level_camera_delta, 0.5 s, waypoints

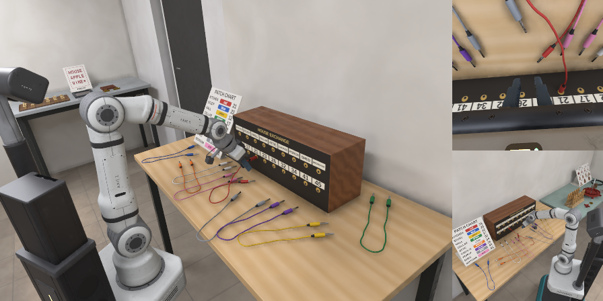R 16 569 1038, 44 85 28, -54 0 84, 24. Base. Camera 682, -5 43 90, 99 11 0

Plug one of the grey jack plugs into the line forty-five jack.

R526542392496498506500
